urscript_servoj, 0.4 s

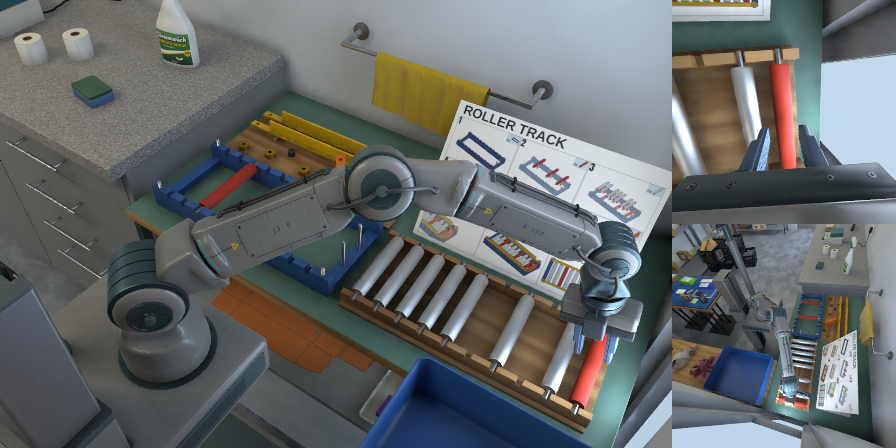R joints 41 62 -33 53 26 61 -68, 456 -602 78, 1 -20 -98, 2 -98 20, 36. Torso joints 475. Base. Camera -247 -539 912, 59 39 -70, 56 -83 1
servoj([0.7147, 1.0819, -0.5765, 0.9333, 0.4535, 1.0567, -1.1823])
rq_move(172)
set_torso([0.475])
set_base([0.000, 0.000, 0.0000])

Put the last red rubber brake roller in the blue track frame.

servoj([0.7302, 1.1398, -0.5591, 0.9214, 0.4589, 1.0006, -1.1816])
set_base([0.000, 0.000, -0.0001])
